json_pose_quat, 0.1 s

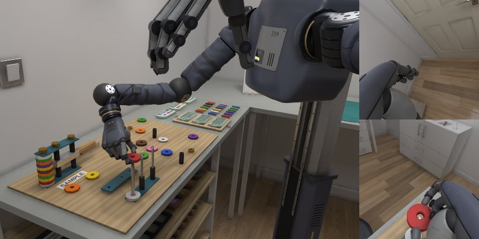R 499 -37 992, -44 15 -89, 31 95 0, 26, tips 16 19 107, 16 75 107, 6 45 62, -10 43 56, -22 42 51. L 480 414 1362, 0 0 -100, -100 0 0, 96, tips 15 12 123, 21 -106 124, 4 -106 125, -13 -107 122, -28 -104 102. Camera 623 767 1423, -29 -89 -35, -96 29 4
{"right": {"position": [0.499, -0.037, 0.992], "rotation": [0.235, -0.151, -0.959, -0.039], "gripper": 0.026, "thumb": [0.016, 0.019, 0.107], "index": [0.016, 0.075, 0.107], "middle": [0.006, 0.045, 0.062], "ring": [-0.010, 0.043, 0.056], "little": [-0.022, 0.042, 0.051]}, "left": {"position": [0.480, 0.414, 1.362], "rotation": [0.000, 0.707, -0.707, 0.000], "gripper": 0.096, "thumb": [0.015, 0.012, 0.123], "index": [0.021, -0.106, 0.124], "middle": [0.004, -0.106, 0.125], "ring": [-0.013, -0.107, 0.122], "little": [-0.028, -0.104, 0.102]}}

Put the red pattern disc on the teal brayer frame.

{"right": {"position": [0.499, -0.037, 0.986], "gripper": 0.011, "thumb": [0.017, 0.026, 0.105], "index": [0.017, 0.068, 0.105]}}
